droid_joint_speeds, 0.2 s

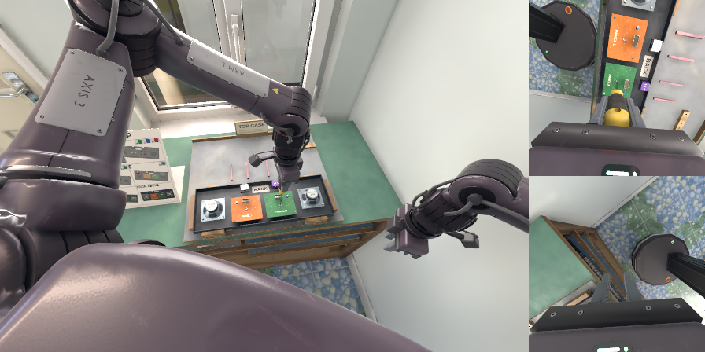R joints 87 57 -100 116 -78 -8 58, 403 -231 177, 0 1 -100, -100 0 0, 25. L joints 112 22 -127 103 -58 13 -68, 461 100 200, 0 0 -100, 83 56 0, 31. Torso joints 772. Base. Head 22 55. Camera 122 25 732, 53 21 -82, 37 -93 0

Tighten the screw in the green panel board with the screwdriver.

[0.01, 0.01, 0.01, 0.01, -0.01, 0.01, 0.00, 0.77, 0.06, -0.04, -0.06, 0.04, 0.07, -0.01, -1.99, 1.00, -0.005, 0.000, 0.000, 0.00, 0.00, 0.00]
